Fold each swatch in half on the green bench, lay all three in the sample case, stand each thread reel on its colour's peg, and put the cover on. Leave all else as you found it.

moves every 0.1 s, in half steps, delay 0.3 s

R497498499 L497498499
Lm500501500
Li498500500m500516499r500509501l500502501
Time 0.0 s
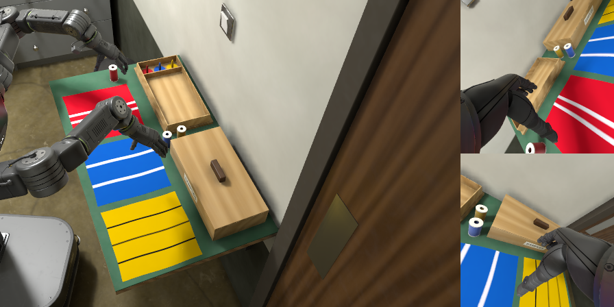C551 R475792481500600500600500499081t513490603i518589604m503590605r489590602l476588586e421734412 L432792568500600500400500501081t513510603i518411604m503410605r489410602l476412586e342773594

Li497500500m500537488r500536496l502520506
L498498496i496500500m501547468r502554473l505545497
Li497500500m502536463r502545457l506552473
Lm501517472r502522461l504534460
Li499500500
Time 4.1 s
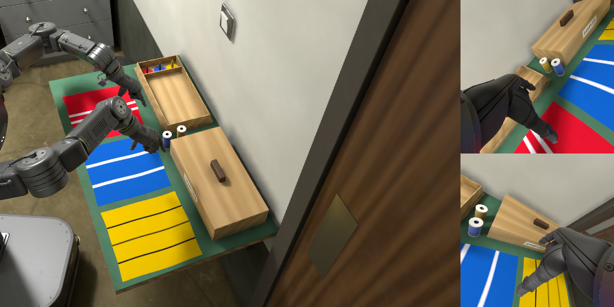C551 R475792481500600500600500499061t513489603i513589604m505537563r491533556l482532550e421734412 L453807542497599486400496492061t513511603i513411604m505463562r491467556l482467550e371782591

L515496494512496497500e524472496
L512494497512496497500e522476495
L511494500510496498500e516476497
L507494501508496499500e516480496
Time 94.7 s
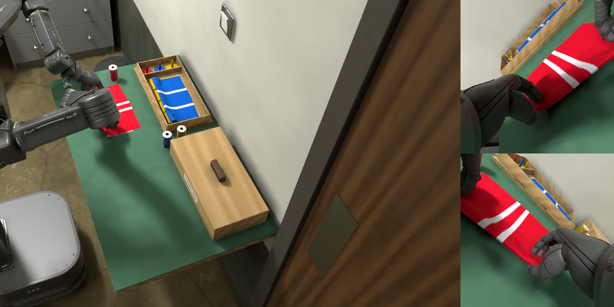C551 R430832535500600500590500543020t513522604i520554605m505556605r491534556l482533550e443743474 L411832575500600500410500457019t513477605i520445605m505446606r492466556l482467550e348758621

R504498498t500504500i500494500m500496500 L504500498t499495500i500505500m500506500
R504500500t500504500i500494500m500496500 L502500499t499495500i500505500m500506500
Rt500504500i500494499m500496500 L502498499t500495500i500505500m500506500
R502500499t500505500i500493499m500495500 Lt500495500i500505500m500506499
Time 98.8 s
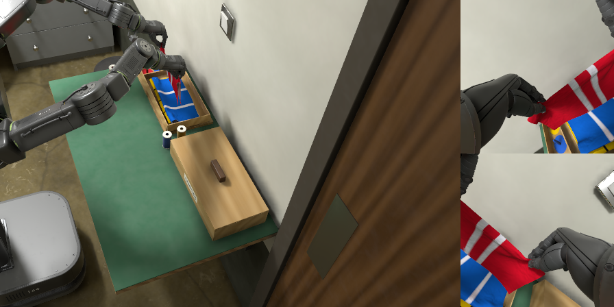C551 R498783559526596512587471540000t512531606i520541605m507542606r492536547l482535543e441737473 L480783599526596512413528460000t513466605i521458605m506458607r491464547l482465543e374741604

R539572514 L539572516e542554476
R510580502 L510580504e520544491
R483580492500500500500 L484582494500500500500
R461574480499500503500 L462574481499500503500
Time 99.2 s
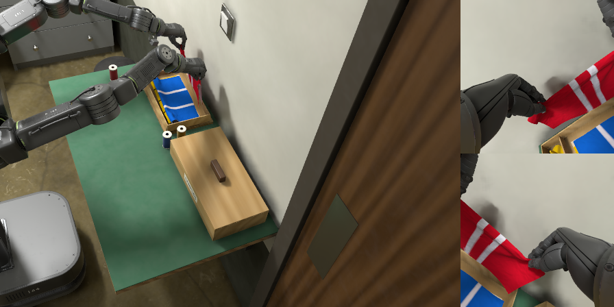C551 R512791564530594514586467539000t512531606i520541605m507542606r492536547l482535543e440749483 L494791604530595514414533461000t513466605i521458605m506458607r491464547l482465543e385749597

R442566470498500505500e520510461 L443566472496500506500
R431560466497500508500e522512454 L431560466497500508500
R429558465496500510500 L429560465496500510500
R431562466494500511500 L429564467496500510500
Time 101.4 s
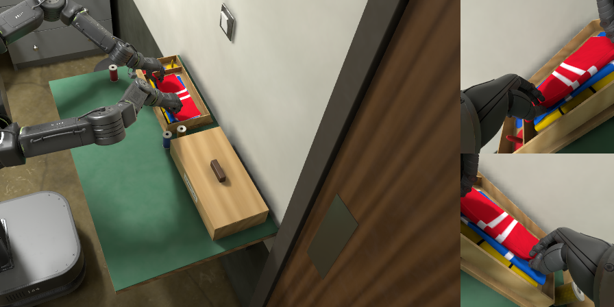C551 R489822553518598508589480540024t513522605i521557606m506558606r492535551l482534547e446755470 L471822594518598508411520459027t513479605i521439606m506439606r492466552l482467547e376756607

R466460384497500508500l500500501 L543484401498522505500e556488448
R464466379497500508500r500500502l501499502 L546490394498524505500r500500502
R463468377495500509500 L545492392500524504500
R461468377495500509500 L545492392500526504500
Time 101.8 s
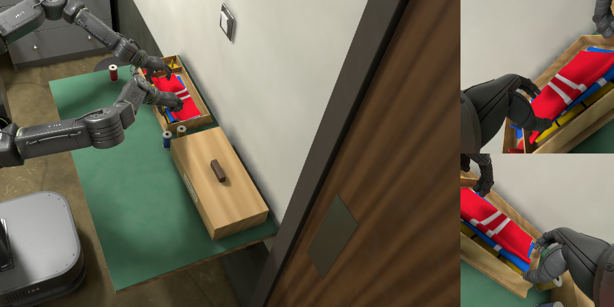C551 R485814541514599506590485541045t513510605i520568605m505568606r492534553l481534548e447747455 L475817583514599506407515467050t513492604i520429605m505429605r492466554l482467550e382753601

R461468377495500509500 L544494394498526505500
R459468378495500509500 L544496394498526505500e551512431
R459468378495500509500 L543494392498524505500e550514424
R461468377495500509500 L545494392500524504500e551518415
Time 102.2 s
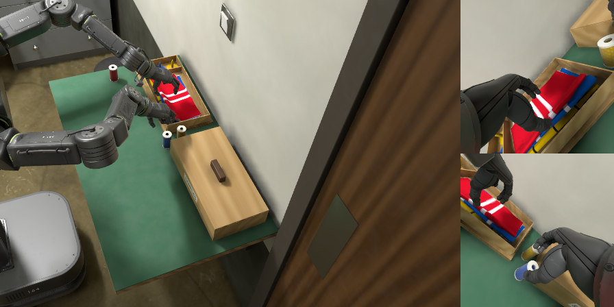C551 R479808520510599504591489541045t513511604i520568605m505568606r492534555l482533550e444743434 L483815565511599504402512481050t513492604i520429605m505429605r492466556l482467550e391754591

R462468379495500509500 L544494394500524504500e546526413
R463470387495502509500 L541496402500524504500e539532414
R465472397495502509500 L535496413497522503500e532536421
R472478418 L526498433499516503500e524538433
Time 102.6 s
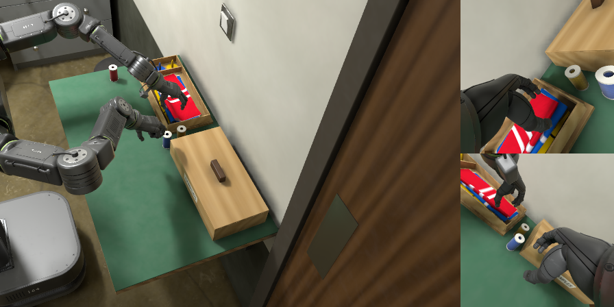C551 R473803502506600503591493541045t513511604i520568605m505568606r492534555l482533550e438742418 L490815548508600502401508494050t513492604i520429605m505429605r492466556l482467550e398755581

R479484440498500505500 L518500451498512501500e516538450
R486490467 L509500475
R492494486 L502500490
R497498497498500501500
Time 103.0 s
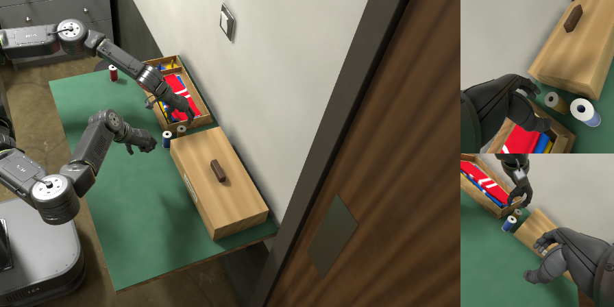C551 R467798482501600501591498541045t513511604i520568605m505568606r492534555l482533550e426747398 L497814531505600500400505508050t513492604i520429605m505429605r492466556l482467550e404762565

hold
hold
hold
hold
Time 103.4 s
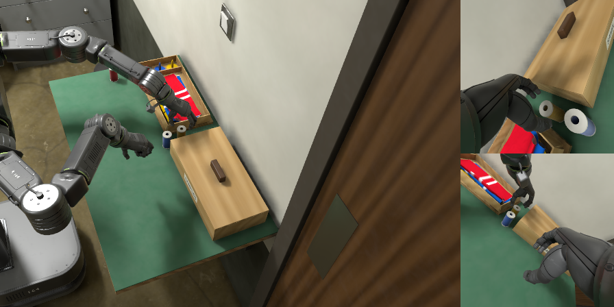C551 R465797479500600500591500541045t513511604i520568605m505568606r492534555l482533550e425748396 L498815529505600500401505510050t513492604i520429605m505429605r492466556l482467550e405764564

hold
R497498503 L495498504
hold
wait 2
L496500500t500498500i500501500m500501500
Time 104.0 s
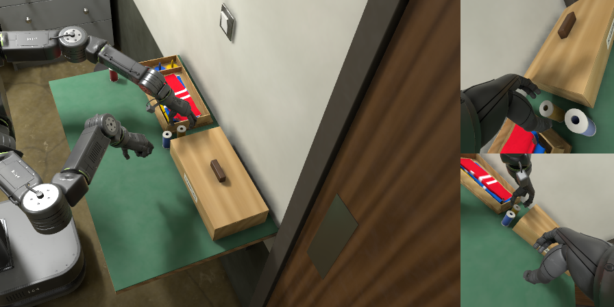C551 R466798479500600500591500541045t513511604i520568605m505568606r492534555l482533550e425748396 L498815529505600500401505510050t513492604i520429605m505429605r492466556l482467550e405764564

L496510500t500494500i500506500m500505500
L498520501
L498528501t500495500i500505500m500505500e499530494
L498528501t500496500i500505500m500505500e499532494
L496524502t500496500i500505500m500505500e500532496
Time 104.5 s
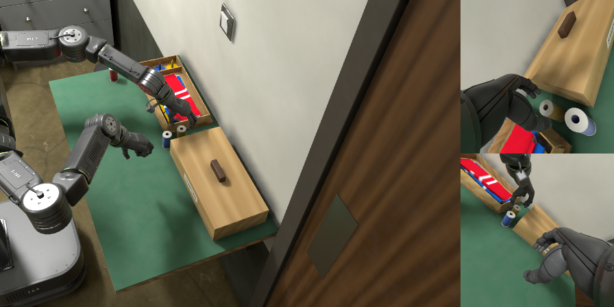C551 R465798479500600500591500541045t513511604i520568605m505568606r492534555l482533550e425748396 L498815529505600500401505510047t513490604i520431605m505430605r492466556l482467550e405764564

L496516502m500505500
L496510500t500497500i500504500m500505500
Lt500497500i500504500m500505500
Lt500497500i500504500m500505500
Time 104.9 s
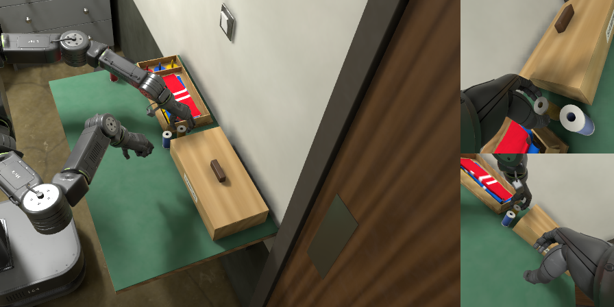C551 R466797480500600500591500541045t513511604i520568605m505568606r492534555l482533550e425748396 L498820529505600500401505510035t513485604i520438605m505437605r492466556l482467550e405768564

Lt500501500i500499500m500505500
L496500502t500497500i500501500m500502499
Lt500489498i499504499m500504498r500500498l500500499
Lt501486498i499506499m500504498l500500498
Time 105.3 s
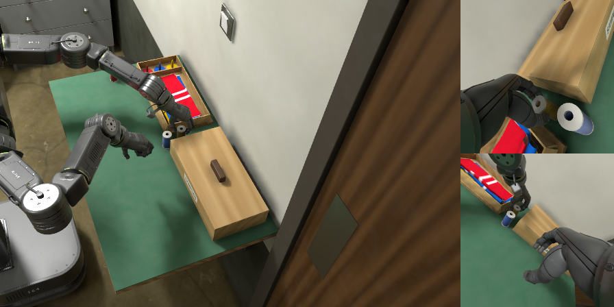C551 R465797480500600500591500541045t513511604i520568605m505568606r492534555l482533550e425748396 L498821529505600500401505510028t513483604i520441605m505442606r492466556l482467550e405770563

Lt500490498i499504499r500500497l501500498
Lt501488498i499506499m500506498l501500498
Lt501488497r500500498l501500498
Lt501486497i499508499m499508498r500500498
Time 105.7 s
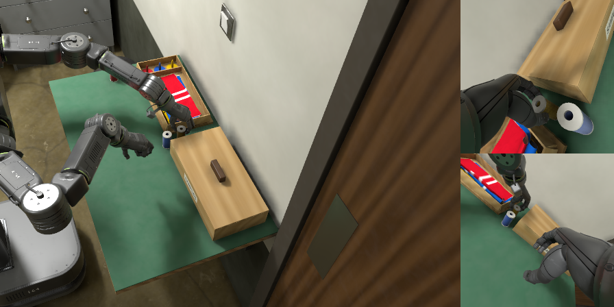C551 R465798480500600500591500541045t513511604i520568605m505568606r492534555l482533550e425748396 L498821529505600500401505510026t513481604i520442605m505443605r492466554l482467549e405770563

Li499508498r500500498l500500498
Lt501486497i499509498r500500498l500500498
Lt501485496m500508497r500500498
Lt501484496r500500498l500499498
Lr500499498
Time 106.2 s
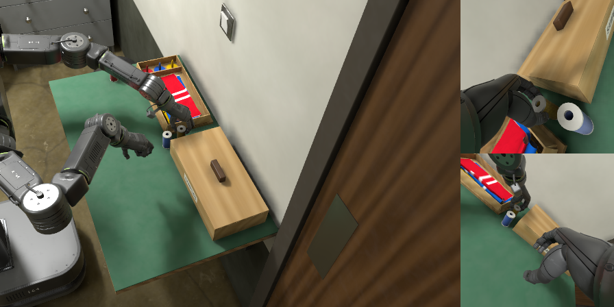C551 R465797480500600500591500541045t513511604i520568605m505568606r492534555l482533550e425748396 L498821529505600500401505510025t513481604i520442605m505444605r492466551l483467545e405770563

L496494502t501483496
L496476502l500499499
L495452509500498500500i499509498m500508497r499499499e501490506
L491428530500496500500t501482495
L486418558500490500500
L481432593500486500500t502481495m500509497r500499499l500499500
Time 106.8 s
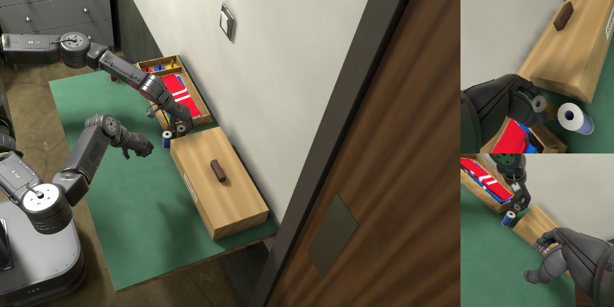C551 R466798480500600500591500541045t513511604i520568605m505568606r492534555l482533550e425748396 L498821529505600500401505510025t513481604i520442605m505444605r492465548l482466543e405769564

L477458619500482500500i499510497
L474480633500480500500
L472492638500478500500
Re501498502 L472496638500478500500e462496568
